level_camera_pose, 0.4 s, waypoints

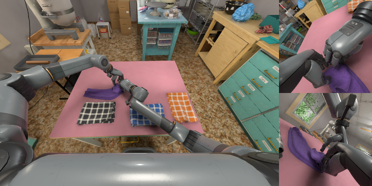R -127 554 441, -34 85 40, -57 -52 64, 6, tips 17 36 124, 25 58 125, 6 58 125, -14 59 121. L -166 535 477, -17 98 -15, -73 -22 -65, 30, tips 17 -24 124, 26 -70 125, 6 -70 124, -15 -70 121. Base. Head 0 54. Camera 696, 0 81 58, 100 0 0
R468638360466585540443448564006t500500500i500500500m500500500r500500500 L458634369483598485427478435030t500500500i500500500m500500500r500500500 B500500500 E500500

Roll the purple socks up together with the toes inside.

R468639360467586539443448564011t500495500 L459639369482597484428476435027t500499500i500501500m500502500r500501500 E500499
